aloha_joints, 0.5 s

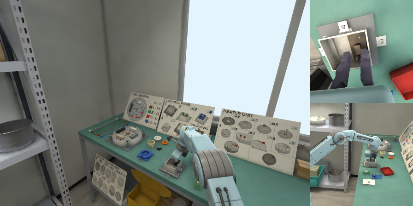R joints -19 54 -10 57 6 72 95, 729 222 902, 12 28 -95, 93 -38 1, 20. Torso joints 442. Base. Camera 31 204 1474, 93 20 -31, 21 -98 0
[-0.332, 0.944, -0.179, 0.990, 0.102, 1.251, 1.660, 0.28, 0.442, 0.000, 0.000, 0.000]

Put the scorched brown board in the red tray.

[-0.337, 0.961, -0.175, 1.005, 0.119, 1.214, 1.668, 0.01, 0.442, 0.000, 0.000, 0.000]
